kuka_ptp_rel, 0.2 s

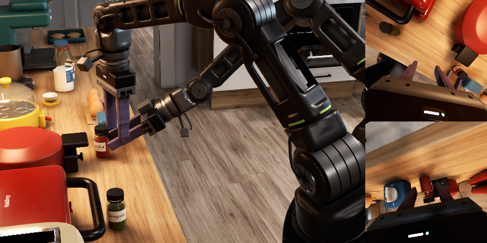R joints 1 45 13 102 -22 -15 -17, 693 37 934, 69 52 -50, -60 80 0, 58. L joints -31 36 -30 74 -3 76 -111, 581 158 1036, 0 0 -100, 89 -46 0, 54. Torso joints 551. Camera -235 1171 1595, 49 -78 -39, -85 -53 0

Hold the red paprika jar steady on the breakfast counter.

R: PTP_REL {A1 -1.34, A2 4.73, A3 -0.46, A4 -5.76, A5 0.20, A6 1.01, A7 -0.22}
L: PTP_REL {A1 0.77, A2 -0.17, A3 1.20, A4 -0.10, A5 -0.72, A6 0.10, A7 -4.57}
